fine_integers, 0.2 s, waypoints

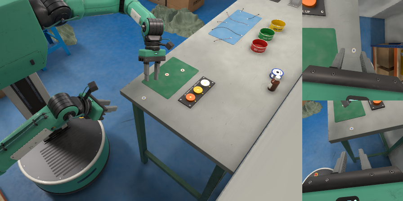R 460 205 903, -3 75 -66, 100 4 0, 31. L 453 428 896, 36 -41 -83, -17 -91 38, 40. Camera 970 -21 1579, -48 41 -78, 68 74 -3
46025,20517,90328,-16733,-17500,-7585,3148,45299,42765,89566,26642,-1289,5576,4032

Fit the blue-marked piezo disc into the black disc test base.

46053,18353,90858,-16632,-17354,-7679,3148,45281,40018,88002,27905,-2598,5909,4032
